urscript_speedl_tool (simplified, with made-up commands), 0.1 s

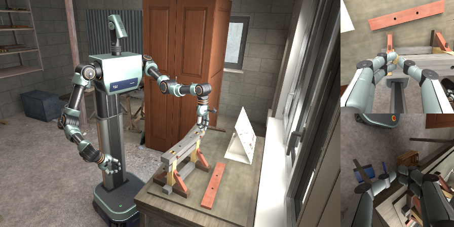R -293 826 1054, 42 79 46, 43 -61 66, 3, tips 0 -11 146, 12 10 147, -12 9 147. L 208 595 1159, 6 99 -9, -63 -3 -77, 1, tips 0 9 146, 12 -9 147, -12 -8 147. Base. Camera 915, 1 40 92, 100 -3 0

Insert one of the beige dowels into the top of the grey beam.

right: speedl(in_tool([0.002, -0.004, -0.002, 0.00, 0.00, 0.00]), a=5)
right: rq_move(249)
right: set_thumb([0.000, 0.000, 0.000])
right: set_index([0.000, 0.000, 0.000])
right: set_middle([0.000, 0.000, 0.000])
left: speedl(in_tool([-0.131, 0.135, 0.001, 0.11, -0.12, -0.18]), a=5)
left: rq_move(254)
left: set_thumb([0.000, 0.000, 0.000])
left: set_index([0.000, 0.000, 0.000])
left: set_middle([0.000, 0.000, 0.000])
set_base([0.000, 0.000, 0.00])
